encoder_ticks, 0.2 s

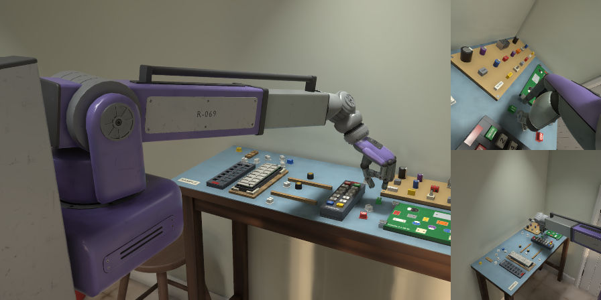R joints 14 80 203 -37 -70 81, 726 -276 53, 0 0 -100, 9 -100 0, 3, tips 15 32 122, 16 63 122, 6 36 87, -8 31 78, -18 32 70. Torso joints 681. Base. Camera -411 -571 559, 78 53 -34, 55 -83 -3
2212,2953,203,1628,1252,2966,3,15,32,122,16,63,122,6,36,87,-8,31,78,-18,32,70,681,0,0,2048

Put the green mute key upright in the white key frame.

2212,2935,207,1622,1267,2979,3,15,32,122,16,63,122,6,36,87,-8,31,77,-18,32,71,681,0,0,2048
